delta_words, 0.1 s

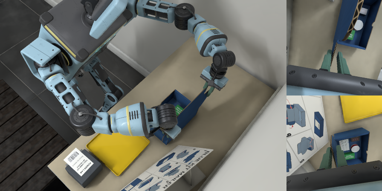R 138 1140 501, 10 99 10, -73 0 69, 14. L 336 1141 714, -16 97 -17, -73 0 68, 16. Base. Camera 1330, 3 86 52, 100 -3 0

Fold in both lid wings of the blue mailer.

R right 0 tipaway 0 close 5 L right 0 close 4 B500500500
